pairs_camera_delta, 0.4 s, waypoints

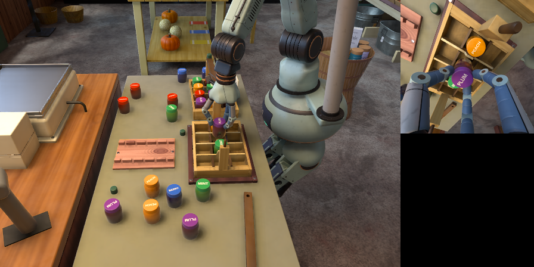R 73 -40 1018, -2 80 61, 100 -2 5, 34, tips 0 -36 147, 16 10 148, -18 10 148. Base. Camera 715, 1 -78 -63

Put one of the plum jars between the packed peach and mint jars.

position x=+0 y=+27 z=+22 grip=-15 thumb thumb_x=+0 thumb_y=+5 thumb_z=-1 index index_x=-10 index_y=-3 index_z=-4 middle middle_x=+10 middle_y=-4 middle_z=-4
